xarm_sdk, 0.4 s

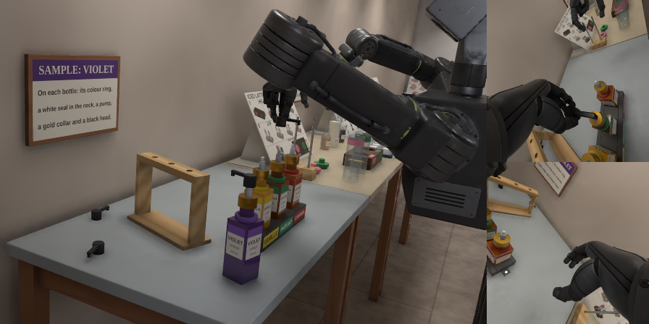R 430 -257 1091, 0 0 -100, 96 27 0, 46, tips 12 10 104, 20 69 105, 5 69 105, -9 33 55, -18 33 50. L 428 14 1079, 0 1 -100, -72 70 1, 15, tips 12 -25 104, 21 -53 106, 4 -52 105, -8 -34 48, -18 -34 44. Base. Camera 14 1080 1249, 41 -88 -24, -89 -44 9
right.set_servo_cartesian([430.1, -257.0, 1090.5, -179.8, 0.0, 105.4])
right.set_gripper_position(486)
right.move_thumb(12.4, 9.9, 104.4)
right.move_index(19.9, 68.6, 105.2)
right.move_middle(4.8, 68.6, 105.5)
right.move_ring(-8.6, 33.4, 55.0)
right.move_little(-17.7, 32.8, 49.9)
left.set_servo_cartesian([427.6, 14.4, 1079.2, 179.2, 0.4, -134.3])
left.set_gripper_position(159)
left.move_thumb(11.6, -24.7, 104.3)
left.move_index(21.0, -52.7, 105.9)
left.move_middle(3.9, -51.9, 105.1)
left.move_ring(-8.4, -34.4, 47.9)
left.move_little(-18.3, -34.3, 43.5)
base.move(0.0, 0.0, 0.0)

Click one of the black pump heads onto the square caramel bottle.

right.set_servo_cartesian([429.9, -257.6, 1090.5, -179.8, -0.1, 105.4])
right.set_gripper_position(489)
right.move_thumb(12.2, 9.6, 104.4)
right.move_index(20.1, 68.0, 105.2)
right.move_middle(4.8, 68.0, 105.5)
right.move_ring(-8.7, 33.4, 54.6)
right.move_little(-18.2, 33.1, 49.0)
left.set_servo_cartesian([426.6, -85.1, 1061.7, 179.7, 0.4, -138.5])
left.set_gripper_position(3)
left.move_thumb(16.3, -53.0, 91.7)
left.move_index(17.4, -35.3, 99.1)
left.move_middle(4.2, -40.1, 99.9)
left.move_ring(-8.5, -34.1, 48.5)
left.move_little(-17.8, -33.8, 43.8)
base.move(-0.1, 0.0, 0.0)
